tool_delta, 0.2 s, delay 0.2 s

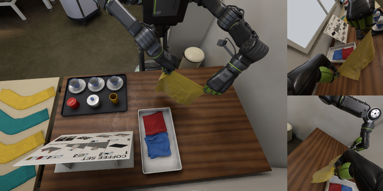R 117 527 399, 1 100 -1, 100 -1 -9, 0, tips 5 47 121, 17 47 124, 6 45 63, -10 43 56, -22 41 51. L 298 532 294, 0 100 1, 77 -1 64, 0, tips 18 -42 125, 16 -53 126, 6 -45 63, -10 -43 56, -22 -42 51. Base. Camera 802, 1 90 44, 100 -1 0

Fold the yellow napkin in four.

R504503519501499502500t511511496i502485492r500500500l500500500 L502506506500500499500t499481493i505522491m500500500r500500500l500500500 B500500500
